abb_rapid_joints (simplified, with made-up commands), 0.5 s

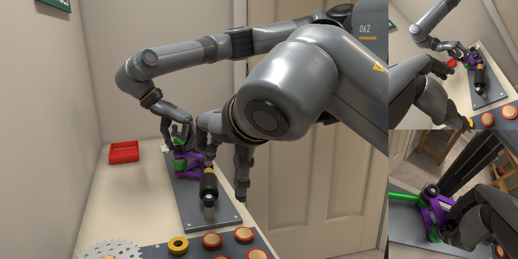R joints 76 38 -70 64 114 -109 -127, 572 -155 109, 0 2 -100, -99 17 0, 20, tips 17 25 123, 25 63 125, 6 62 124, -14 43 56. L joints 17 38 2 118 88 -85 -37, 516 164 190, 9 -33 -94, -25 91 -34, 96, tips 17 13 122, 29 -106 123, 6 -107 125, -13 -40 67. Torso joints 658. Base. Camera 602 583 395, -9 -95 -31, -99 12 -5
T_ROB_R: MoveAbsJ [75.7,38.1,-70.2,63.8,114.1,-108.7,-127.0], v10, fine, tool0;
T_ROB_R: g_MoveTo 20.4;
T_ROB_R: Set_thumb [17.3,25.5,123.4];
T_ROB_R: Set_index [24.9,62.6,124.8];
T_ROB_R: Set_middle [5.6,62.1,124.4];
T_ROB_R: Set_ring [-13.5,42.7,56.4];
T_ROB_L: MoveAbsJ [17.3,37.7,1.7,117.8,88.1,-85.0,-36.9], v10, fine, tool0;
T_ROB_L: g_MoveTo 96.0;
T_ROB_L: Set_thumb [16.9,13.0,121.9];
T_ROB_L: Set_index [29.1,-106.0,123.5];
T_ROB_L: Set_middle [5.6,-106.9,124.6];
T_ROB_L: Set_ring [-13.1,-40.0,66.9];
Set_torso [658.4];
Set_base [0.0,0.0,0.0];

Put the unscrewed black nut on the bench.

T_ROB_R: MoveAbsJ [83.0,35.9,-82.2,63.9,115.3,-110.1,-143.2], v100, fine, tool0;
T_ROB_R: g_MoveTo 5.4;
T_ROB_R: Set_thumb [16.3,42.6,118.4];
T_ROB_R: Set_index [23.9,51.2,121.5];
T_ROB_R: Set_middle [5.6,53.6,120.9];
T_ROB_R: Set_ring [-13.4,42.7,56.3];
T_ROB_L: MoveAbsJ [17.2,37.7,1.8,117.8,88.1,-85.0,-36.9], v10, fine, tool0;
T_ROB_L: Set_thumb [16.9,12.7,121.9];
T_ROB_L: Set_ring [-12.9,-39.7,67.0];
Set_base [0.1,0.0,0.1];
